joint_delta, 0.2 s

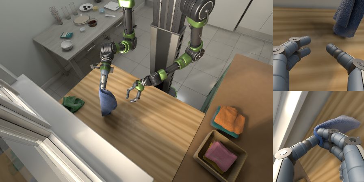R joints -15 -2 130 17 -52 146, 575 -73 1129, 65 11 -75, -56 -60 -57, 0, tips 0 -6 142, 12 7 145, -12 7 144. L joints -25 -24 108 58 -30 44, 468 30 919, 88 -13 -46, -14 -99 0, 28, tips 0 23 145, 12 -22 147, -12 -22 147. Torso joints 708. Base. Camera 820 407 1833, -40 -35 -85, -57 82 -7

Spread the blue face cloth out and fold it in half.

R520487498541533519500t500514492i500489495m500489495 L499500500499501501499t500500500i500500500m500500500 B500500500
